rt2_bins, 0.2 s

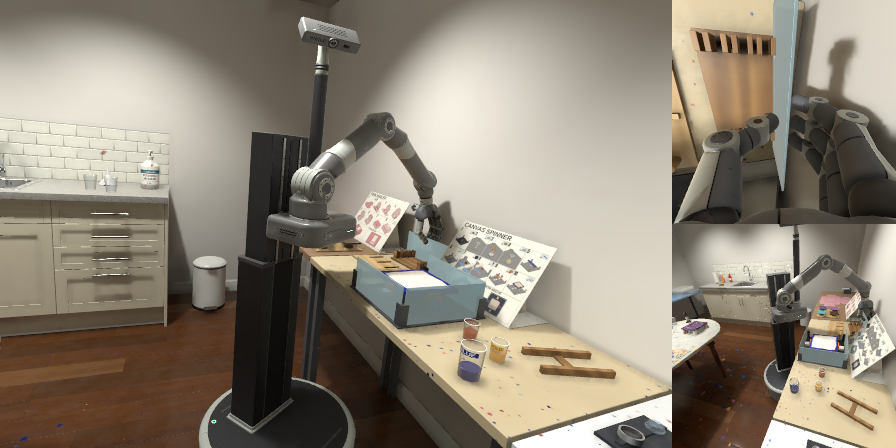R 260 694 131, 14 22 -97, 50 83 26, 13, tips 0 -19 176, 30 17 178, 0 17 178, -30 17 178. Base. Camera 797 -1028 516, -51 83 -20, 84 54 10

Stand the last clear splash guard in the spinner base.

0 128 128 128 128 128 128 233 128 128 128 128 128 128 128 128 128 128 128 128 128 128 128
